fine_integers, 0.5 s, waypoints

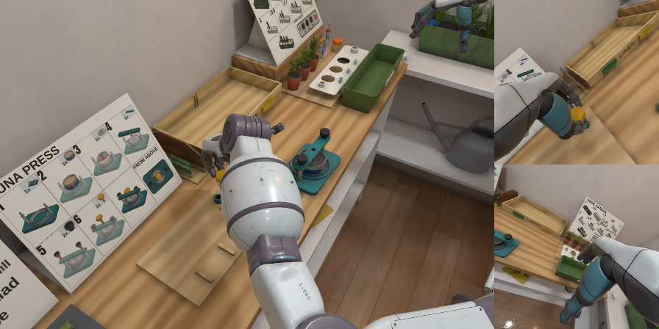R 588 -336 1227, 0 0 -100, 100 0 0, 119, tips 21 -14 152, 30 130 154, 6 130 155. L 834 319 1012, 0 0 -100, -99 12 0, 30, tips 21 -33 153, 34 -82 155, 9 -83 154. Camera 316 822 1756, 47 -54 -70, -76 -65 0
58762,-33636,122692,22221,22207,-7,11900,2135,-1350,15194,2993,12961,15360,578,13028,15451,83420,31862,101151,20841,-23447,18,2981,2142,-3263,15284,3392,-8245,15472,884,-8322,15449

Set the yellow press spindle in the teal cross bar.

58726,-33739,122626,22227,22207,2,11900,2126,-1344,15195,2996,12954,15362,572,13022,15453,78538,20120,107760,24800,-19207,-136,1475,2270,-4529,14996,3254,-7552,15293,901,-7717,15244
